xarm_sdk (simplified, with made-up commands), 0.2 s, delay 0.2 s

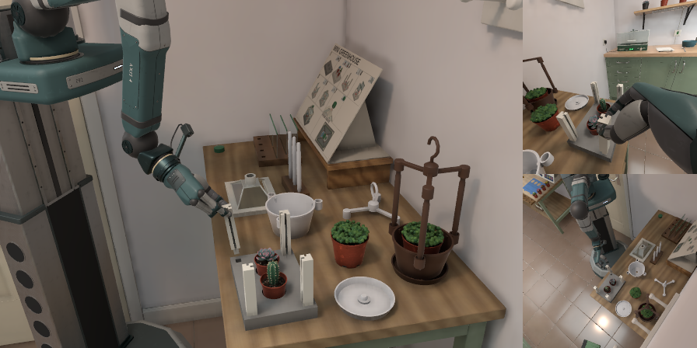R 512 -57 162, 59 41 -69, 57 -82 0, 8, tips 16 31 124, 16 61 125, 7 45 64. Base. Camera 940 -798 652, -37 82 -43, 92 39 -5
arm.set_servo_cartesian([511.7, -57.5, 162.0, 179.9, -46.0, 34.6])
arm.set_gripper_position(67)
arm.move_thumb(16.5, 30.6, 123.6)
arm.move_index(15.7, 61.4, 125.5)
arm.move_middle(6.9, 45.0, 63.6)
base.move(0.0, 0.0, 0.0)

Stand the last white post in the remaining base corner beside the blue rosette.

arm.set_servo_cartesian([515.9, -60.3, 157.9, 179.7, -45.8, 34.6])
arm.set_gripper_position(0)
arm.move_thumb(16.4, 36.4, 122.8)
arm.move_index(16.5, 55.8, 124.0)
arm.move_middle(6.8, 45.0, 63.8)
